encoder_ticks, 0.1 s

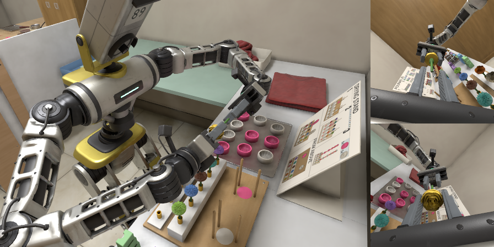R joints 68 48 -67 110 -31 34 -124, 419 7 1095, 1 100 -2, 57 1 82, 38. L joints 84 64 -88 108 -2 46 -148, 420 90 1093, 0 -100 -1, -56 1 -83, 26. Torso joints 369. Base. Camera 655 -426 1489, -49 63 -60, 81 59 -4
2822,2593,1288,3297,1700,2434,639,38,3009,2779,1045,3275,2022,2573,365,26,369,0,0,2048

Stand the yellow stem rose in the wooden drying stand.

2909,2643,1233,3323,1650,2470,728,33,3049,2805,1016,3265,1947,2614,422,26,369,0,0,2048
